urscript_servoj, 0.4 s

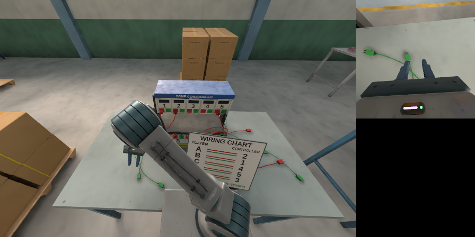R joints -63 45 -22 102 -130 -64 14, 305 413 98, -50 17 -85, 11 99 13, 34. Torso joints 602. Base. Camera 5 152 766, 71 1 -70, 1 -100 0
servoj([-1.0972, 0.7914, -0.3875, 1.7837, -2.2631, -1.1155, 0.2469])
rq_move(176)
set_torso([0.602])
set_base([0.000, 0.000, 0.0000])

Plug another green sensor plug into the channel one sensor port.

servoj([-1.1262, 0.8983, -0.3805, 1.6775, -2.4357, -1.2481, 0.2232])
set_base([0.000, 0.000, -0.0002])
